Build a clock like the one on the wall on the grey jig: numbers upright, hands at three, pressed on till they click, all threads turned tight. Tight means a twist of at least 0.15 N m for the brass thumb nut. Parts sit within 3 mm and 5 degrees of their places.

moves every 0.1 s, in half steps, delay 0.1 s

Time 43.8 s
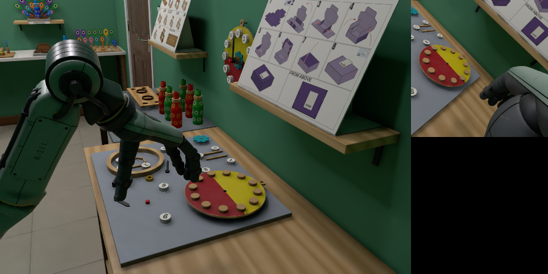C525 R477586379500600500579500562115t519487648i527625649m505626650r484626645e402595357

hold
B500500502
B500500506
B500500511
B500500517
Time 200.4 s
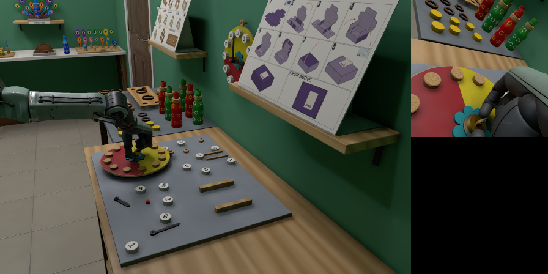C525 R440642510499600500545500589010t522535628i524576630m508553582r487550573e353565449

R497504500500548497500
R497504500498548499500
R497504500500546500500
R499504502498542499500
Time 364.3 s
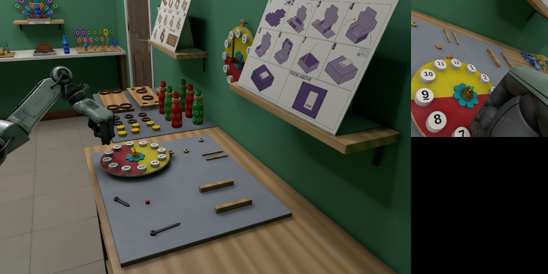C525 R413629512511599498592489463000t528553596i523557649m508552590r486548580e347606445

R490516490498502480500
R496510495500500490500
R500504497500500497500
R500500500
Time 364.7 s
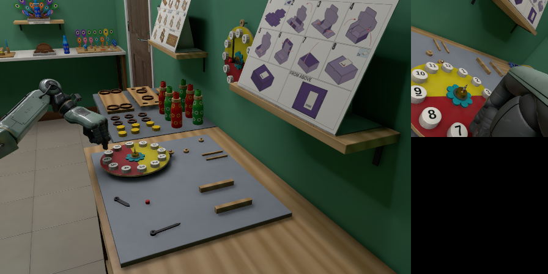C525 R411633509527596497589474463000t527552597i523556649m508552590r486548580e345605438

hold
R500500503
R505506514
R510514523502500501500
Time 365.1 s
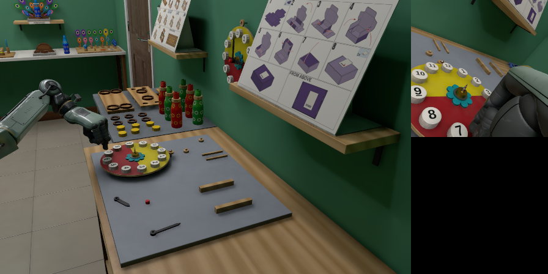C525 R411633509527596496589474463000t527552597i523556648m508552590r486548580e345605438

R507522518
R502526507
R500530500
R498534499
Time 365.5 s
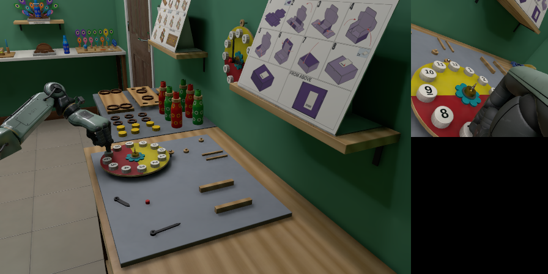C525 R412637513526596497589474462000t527552597i523556648m508552590r486548580e346606441

R498540499i500501500
R501542498
R501532498i500501501
R501516498
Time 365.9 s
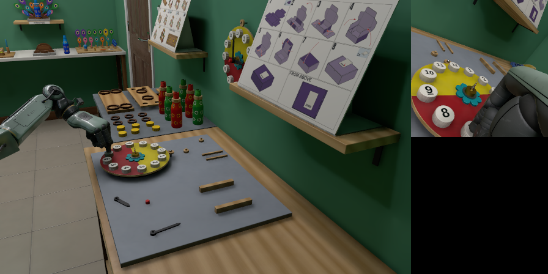C525 R412637513529596498588473462000t527552597i523557649m508552590r486548580e346605440

R501500498i499502501
R501486498
R501484498i499500500
Ri500499500
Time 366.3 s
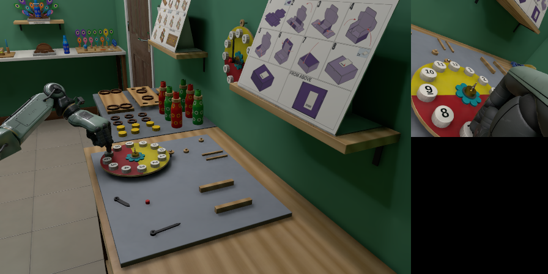C525 R412636513526596497589474462000t527553596i523559649m508552590r486548580e346606441

hold
R500498500
R500498500
R500490500
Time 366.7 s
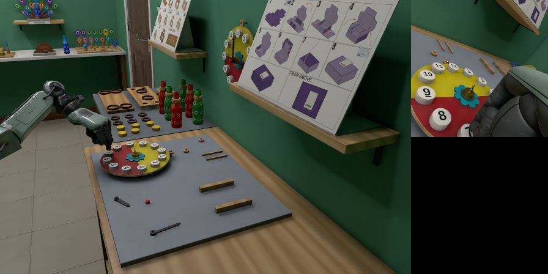C525 R412635513526596497589475462000t527553596i523558649m508552590r486548580e346606441

R500480500
R500474500
R500478500
R500486500
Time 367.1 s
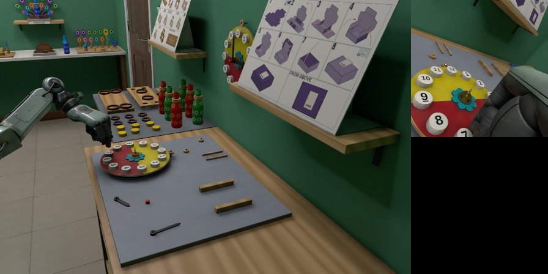C525 R412631513526596497589475462000t527553596i523558649m508552590r486548580e346606442

hold
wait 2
Rt500501502i499503501
Rt499498521i498520504
Rt496478545i496544504
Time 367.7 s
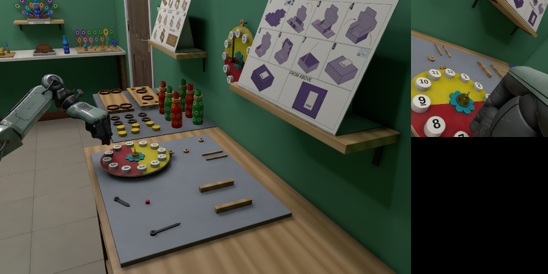C525 R412629513526596497589475462000t527553597i523558649m508552590r486548580e346606442

Rt494451549i497554500
Rt494438531i499551496
Rt497455509i500532494
Rt498476498
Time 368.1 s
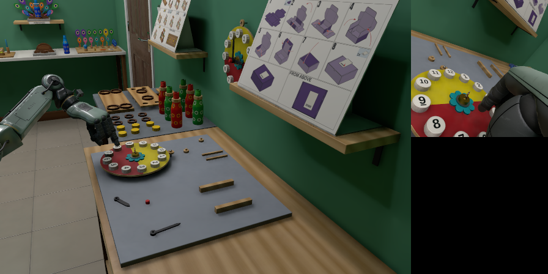C525 R412629513526596497589475462050t521511649i520609653m508552590r486548580e346606442

Rt499491498
hold
hold
hold
hold
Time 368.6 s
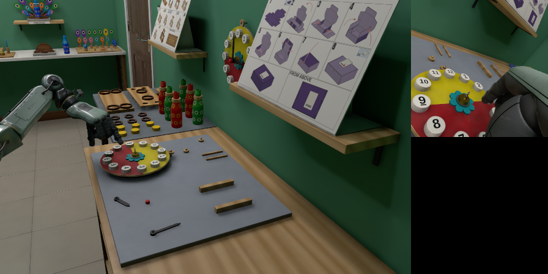C525 R412629513526596497589475462081t519487647i520620650m508552590r486548580e346606442

R500496500
R502492501t500502501i499499500
R508492499500498500500t500505501i499496500
R519496495500494500500t501508501i500493500
R533498490500490503500t500511501i500493499
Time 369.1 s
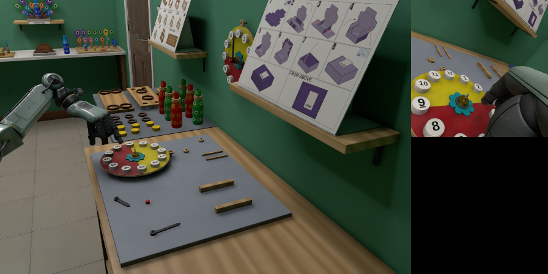C525 R413628513526596497589475463077t519488648i519616651m508552589r486548580e346606443

R545498487500486503500t500510501
R559496480499480504500t500507500i500495499
R566496473501476506500t500505499i500494500
R567500469501474506500t500508499i500491496
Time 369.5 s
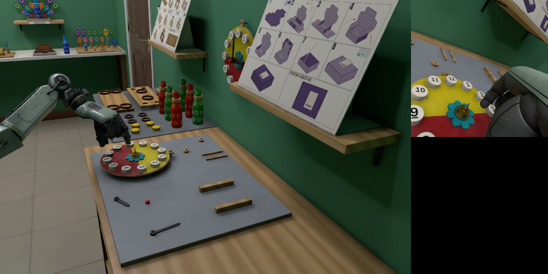C525 R423628510523597499594478473061t520500649i519608650m508552589r486548580e344606440

R561502467499472504500t500509499i500489490
R557502463499472504500t500508497i501490485
R550504458499474504500t500508492i502491484
R546504454499472504500t501510485i502491490
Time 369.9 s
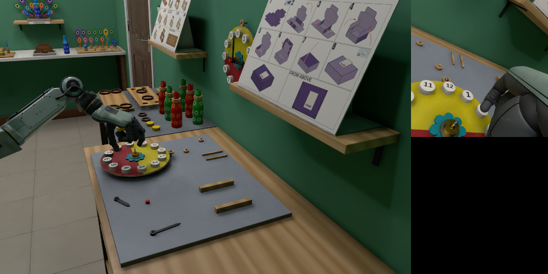C525 R436628502517598503598483493044t520510648i520595641m508552589r486548580e341605439

R536504450499472504500t502510482i502490495
R532504446498472506500t502509487i502490499
R524506443496472505500t501509494i501495500
R517506439496472505500t500510499i500495500
